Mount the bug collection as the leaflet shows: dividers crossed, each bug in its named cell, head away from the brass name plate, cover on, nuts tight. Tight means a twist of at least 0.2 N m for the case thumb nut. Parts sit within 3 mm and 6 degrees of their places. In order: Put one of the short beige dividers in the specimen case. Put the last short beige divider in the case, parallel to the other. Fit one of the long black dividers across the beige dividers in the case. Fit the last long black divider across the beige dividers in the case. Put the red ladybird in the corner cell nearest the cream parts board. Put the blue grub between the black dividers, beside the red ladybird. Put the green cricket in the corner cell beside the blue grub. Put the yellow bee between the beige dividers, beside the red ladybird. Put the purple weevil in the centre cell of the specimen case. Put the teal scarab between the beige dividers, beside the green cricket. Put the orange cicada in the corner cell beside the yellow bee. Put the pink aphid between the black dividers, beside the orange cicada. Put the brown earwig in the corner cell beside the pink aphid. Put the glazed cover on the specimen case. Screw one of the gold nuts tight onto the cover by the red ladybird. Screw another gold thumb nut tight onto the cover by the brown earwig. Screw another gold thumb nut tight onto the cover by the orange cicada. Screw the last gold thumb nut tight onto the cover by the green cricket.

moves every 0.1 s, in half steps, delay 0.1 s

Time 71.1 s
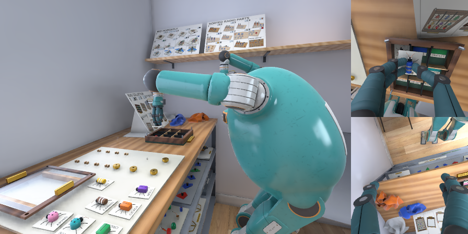C510 R580514546500600501448501414126t500425646i512574647m488574647e648484560 L474553494499598482531518593009t500513645i512487646m488486646e480494429

L506536516
L500520504
hold
hold
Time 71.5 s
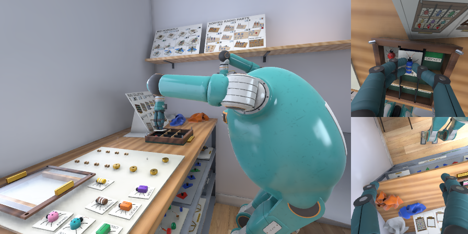C510 R580514546500600501448501414126t500425646i512574647m488574647e648484560 L475559498498598481530519594009t500513645i512487646m488486646e483499435

L500500498500498500500
hold
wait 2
L500502502
hold
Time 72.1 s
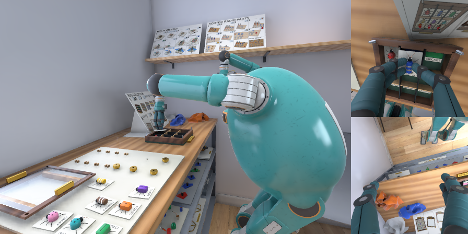C510 R580514546500600501448501414126t500425646i512574647m488574647e648484560 L475559498498598481529519594009t500513645i512487646m488486646e483499435

L498504500
L498506498
L500506500
L500506500
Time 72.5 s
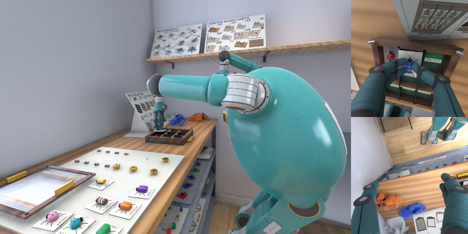C510 R580514546500600501448501414126t500425646i512574647m488574647e648484560 L475560498498598481529519594009t500513645i512487646m488486646e483499435

L500506500
L498506500
L498506502
L500506502
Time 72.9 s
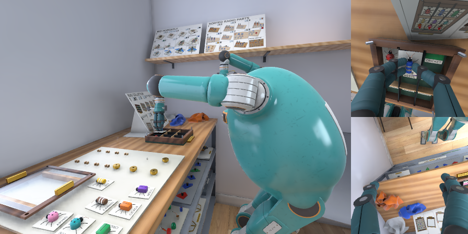C510 R580514546500600501448501414126t500425646i512574647m488574647e648484560 L475561498498598481529518594009t500513645i512487646m488486646e483500435

L500506502
L500506502
L500506498508500501500
L500508496516500502500
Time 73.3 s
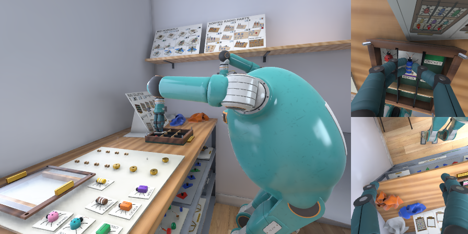C510 R580514546500600501448501414126t500425646i512574647m488574647e648484560 L475563498498598481529519594009t500513645i512487646m488486646e483501435

L499508494520500502500e476494456
L501508494518500502500
L502508496510500501500
L500512498504500500500
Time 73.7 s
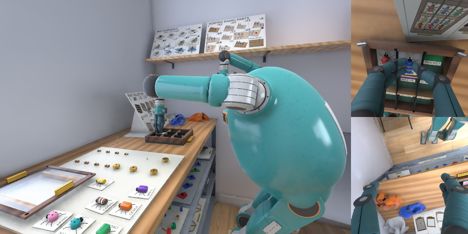C510 R580514546500600501448501414126t500425646i512574647m488574647e648484560 L475564498496600494529507595009t500513645i512487646m488486646e478500427

L498510500
L500510500
L500510500
L500510500
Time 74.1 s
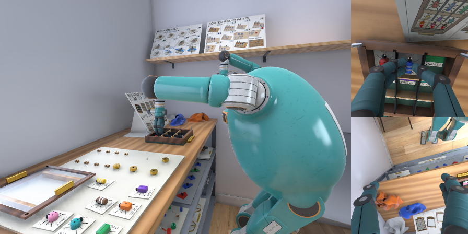C510 R580514546500600501448501414126t500425646i512574647m488574647e648484560 L475567498496600496529505595009t500513645i512487646m488486646e477501426

L500508500
L500500500
hold
hold
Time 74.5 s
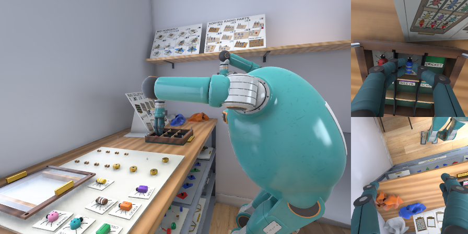C510 R580514546500600501448501414126t500425646i512574647m488574647e648484560 L475567498496600496529505595009t500513645i512487646m488486646e478502426

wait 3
L500498498t500494498i500506498m500504499
Lt500498499i500502499m500502499
L500496500t500501500i500499500m500499500
L500490500t500502500i500498500m500498500
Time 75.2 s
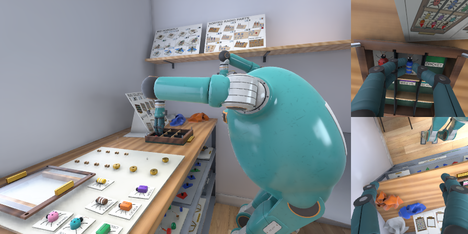C510 R580514546500600501448501414126t500425646i512574647m488574647e648484560 L475567498496600496529505595010t500513645i512487646m488486646e477501426

L500476498t500503500i500497500m500497500
L499462494500498500500t500504500i500496500m500496500
L498444484500492500500t500511500i500489500m500489500
L499432468500486500500t500513500i500487500m500488500
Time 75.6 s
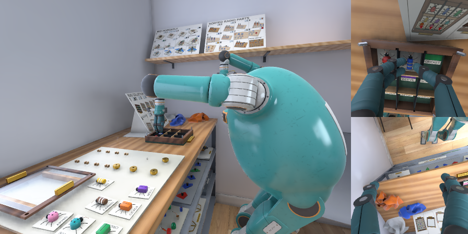C510 R580514546500600501448501414126t500425646i512574647m488574647e648484560 L475563497496600496529505596015t500516646i512485647m488484646e477499425

L497440446500482500500
L495458426500478498500
L493476408500476498500
L492490396498474498500t500501500
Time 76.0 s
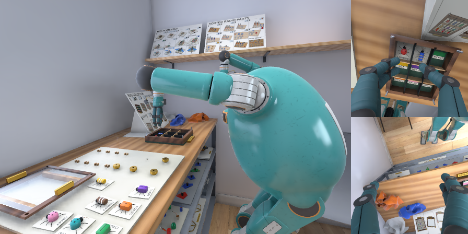C510 R580514546500600501448501414126t500425646i512574647m488574647e648484560 L474550486497600496516505599040t500529646i512472647m488472646e474492414

L491498392498474498500
L491502392500474498500
L493502392500474498500e503488393
L493500392498474498500
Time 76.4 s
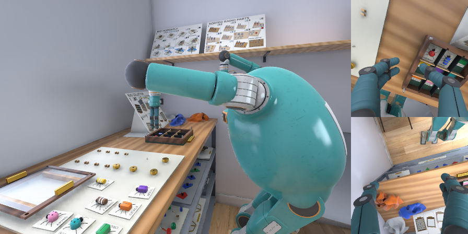C510 R580514546500600501448500414126t500425646i512574647m488574647e648484560 L473549463498600496496504600042t500530646i512471647m488471646e471490391

L491500392498474500500
L491500392500474500500
L491500392500474498500
L491500392500474498500
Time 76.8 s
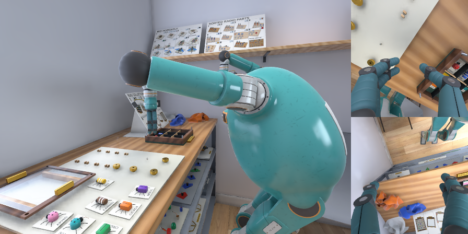C510 R580514546500600501448500414126t500425646i512574647m488574647e648484560 L471549439499600496476504597042t500530646i512471647m488471646e475488367

L491500392498474498500
L493500394498472498500
L493500394500474500500
L491500392500474500500
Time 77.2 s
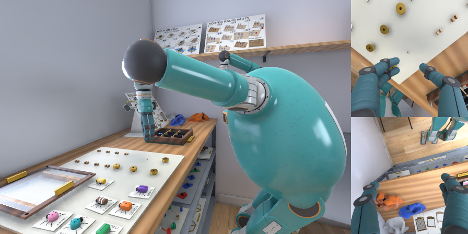C510 R580514546500600501448500414126t500425646i512574647m488574647e648484560 L469549416501600495457505590042t500530646i512471647m488471646e486487346

L491500392500474500500
L491500392500474500500
L491500392500474498500
L491500392500474498500
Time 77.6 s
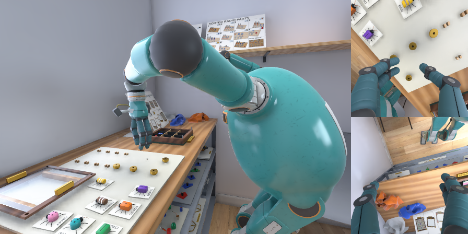C510 R580514546500600501448501414126t500425646i512574647m488574647e648484560 L468549392502600496440504580042t500530646i512471647m488471646e503484329

L491500392498474500500e572494461
L493502392498474500500e565500467
L491500392500474500500
L491500392500474500500
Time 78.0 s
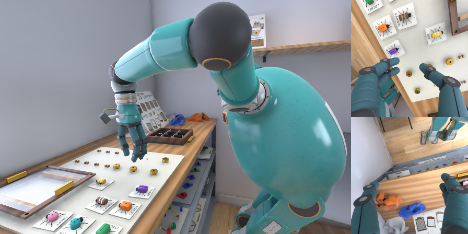C510 R580514546500600501448501414126t500425646i512574647m488574647e648484560 L466549368503600497426505567042t500530646i512471647m488471646e520483320

L491500392500474500500
L491502392500472500500e541498488
L493506394498472500500e531502491
L492512398498474500500e523502494
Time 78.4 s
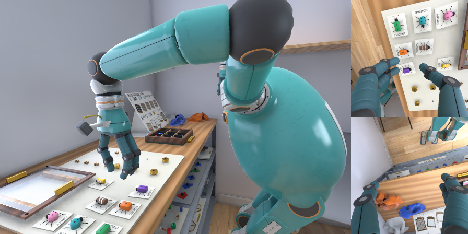C510 R580514546500600501448501414126t500425646i512574647m488574647e648484560 L465549345504600498414504550042t500530646i512471647m488471646e531481317

L494526416500478500500
L496538438500482500500
L496540464498488500500
L496534484498492502500
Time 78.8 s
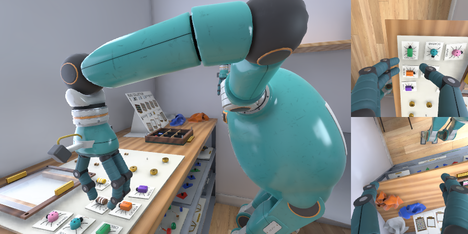C510 R580514546500600501448501414126t500425646i512574647m488574647e648484560 L463554326505600499406505535042t500530646i512471647m488471646e533482316

L500520496
hold
hold
hold
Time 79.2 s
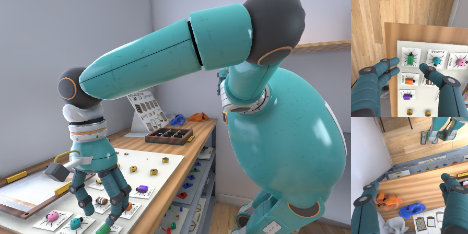C510 R580514546500600501448501414126t500425646i512574647m488574647e648484560 L463559324504600499405504531042t500530646i512471647m488471646e533482316

L498518500498502498500t500495500i500504500m500504500
L496536500496502498500i500505500
L496540500t500495500i500505500m500504500
L498534500t500495500i500505500m500504500
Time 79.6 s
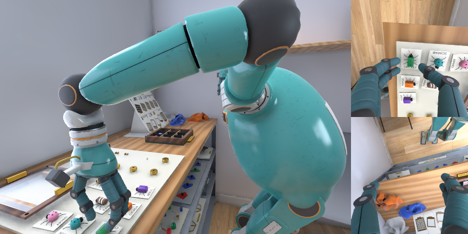C510 R580514546500600501448501414126t500425646i512574647m488574647e648484560 L463563324504600497405505532036t500526646i512474647m488474646e531482317

L500520500t500495500i500505500m500504500
Lt500495500i500505500m500504500
Lt500495500i500505500m500504500
Lt500495500i500505500m500504500
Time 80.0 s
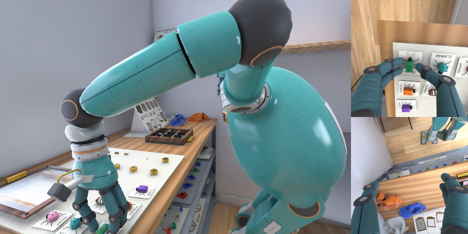C510 R580514546500600501448501414126t500425646i512574647m488574647e648484560 L463567324504600497405505532025t500521646i512479647m488478646e529482317

Lt500495500i500505500m500504500
Lt500495500i500505500m500504500
Lt500495500i500505500m500504500
Lt500500499i500501500m500504501
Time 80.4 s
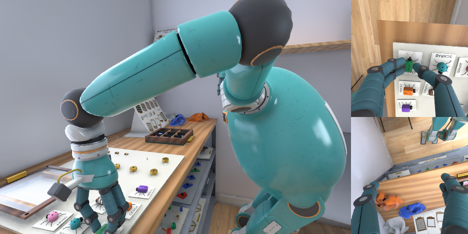C510 R580514546500600501448501414126t500425646i512574647m488574647e648484560 L463567324504600497405505532015t500515646i512484647m488483646e529482317

Lt500497499i500502499m500501500
Lt500494498i500505498m500503499
L500498500t500490496i500507497m500504497
L500492500t500490496m500505497e504506498
L500482500i500508497m500506497
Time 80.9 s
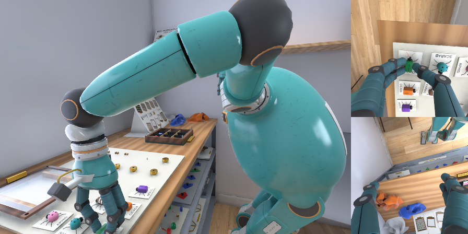C510 R580514546500600501448501414126t500425646i512574647m488574647e648484560 L463567324504600497405505532012t500514646i512485647m488484647e529482317

L500474500m500506498
L500472500
L500476500
L500486500
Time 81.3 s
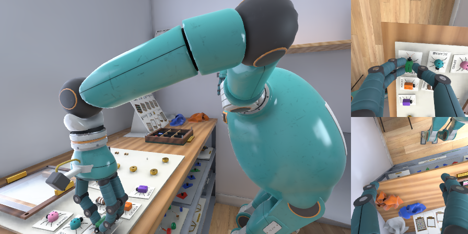C510 R580514546500600501448501414126t500425646i512574647m488574647e648484560 L463562324504600497405505532012t500513645i512485647m488484646e531482317

hold
hold
hold
L500480504500502500500
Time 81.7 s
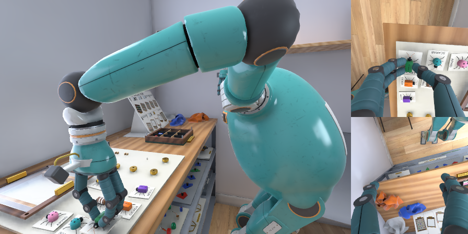C510 R580514546500600501448501414126t500425646i512574647m488574647e648484560 L463560324504600497405505532012t500513645i512485647m488484646e531482317

L501460512500504500500
L505452532500510500500
L506454556500516498500e502502498
L508466582502522498500e490506499
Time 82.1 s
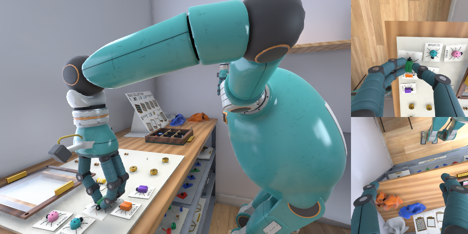C510 R580514546500600501448501414126t500425646i512574647m488574647e648484560 L463552329504600496407505537012t500513645i512485647m488484646e533481317

L508482602502524498500e476504504
L509494612502526496500e465502510
L511498613502526496500e455504513
L511500611502526498500e451504515
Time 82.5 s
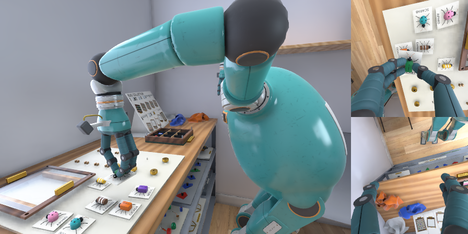C510 R580514546500600501448501414126t500425646i512574647m488574647e648484560 L465549351506600496416507554012t500513645i512485647m488484646e528482317

L511500611502526498500e440506522
L511500611502524496500
L509500614502524496500
L509500614502526498500
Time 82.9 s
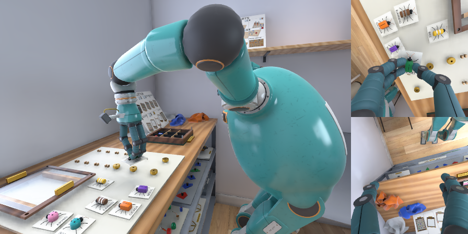C510 R580514546500600501448501414126t500425646i512574647m488574647e648484560 L467548376507600495428508569012t500513645i512485647m488484646e515483322

L511500611500526498500
L511500611500524498500
L511500611502524498500
L509500612502526496500
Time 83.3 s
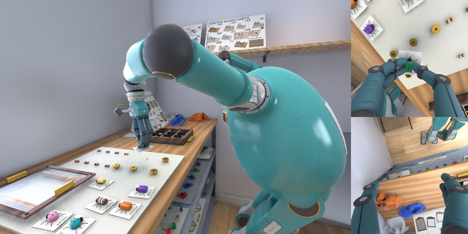C510 R580514546500600501448501414126t500425646i512574647m488574647e648484560 L469549397507600494440509580012t500513645i512485647m488484646e498485334

L509500612500526496500e428508588
L511500613500526498500e435504597
L511498613500526498500e444506600
L511500611502524498500
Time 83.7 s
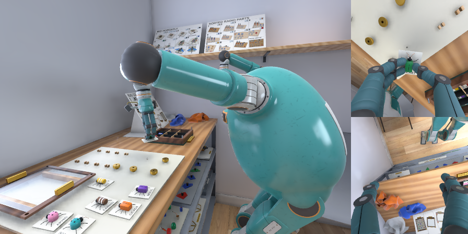C510 R580514546500600501448501414126t500425646i512574647m488574647e648484560 L472548425508599492460510591012t500513645i512485647m488484646e482487353

L511502611500524498500
L509498612500526498500
L509500612500526498500
L511500611500526498500
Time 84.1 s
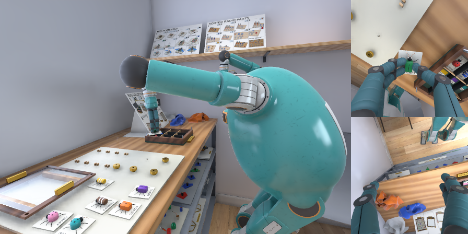C510 R580514546500600501448501414126t500425646i512574647m488574647e648484560 L474549449509599490478512597012t500513645i512485647m488484646e472490378

L511500613500526498500e500504617
L511500611500524500500e510502618
L511500611500524500500e520504615
L511500611502526498500e528508616
